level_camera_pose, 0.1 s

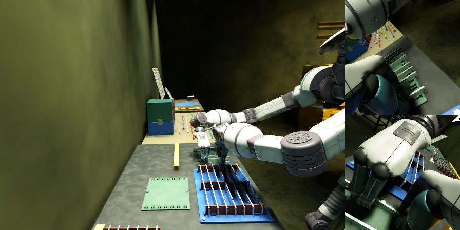R 169 536 1217, -1 100 -7, -2 -7 -100, 1, tips 21 43 153, 24 73 155, 9 54 93. L 268 536 1214, 0 100 7, -4 7 -100, 1, tips 21 -42 153, 24 -73 155, 8 -54 93. Base. Camera 558, -1 20 98, 100 4 0
R542634554499600493498493400001t500500500i500500500m500500500 L567634554500600507496507400001t500500500i500500500m500500500 B500500500

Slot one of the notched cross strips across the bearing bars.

R542635554499600493498493400001 L567635554500600507496507400001t500500499
